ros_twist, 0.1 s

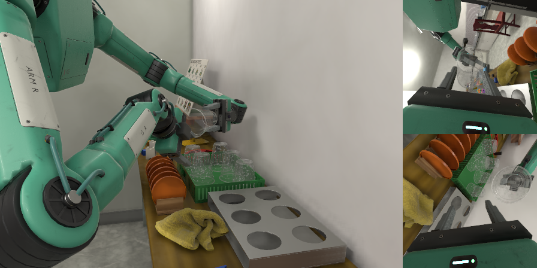R 401 4 214, 46 63 -62, 19 62 77, 71. L 476 178 259, -60 -80 3, 1 -4 -100, 59. Base. Camera 347 -817 452, 11 97 -23, 99 -11 0

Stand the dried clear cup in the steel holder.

right_twist: {linear: {x: -0.011, y: 0.061, z: 0.080}, angular: {x: 0.69, y: -0.37, z: -0.01}}
right_gripper: {position: 0.082}
left_twist: {linear: {x: -0.001, y: -0.003, z: 0.007}, angular: {x: -0.04, y: 0.21, z: 0.12}}
left_gripper: {position: 0.057}
cmd_vel: {linear: {x: 0.000, y: 0.000}, angular: {z: 0.00}}
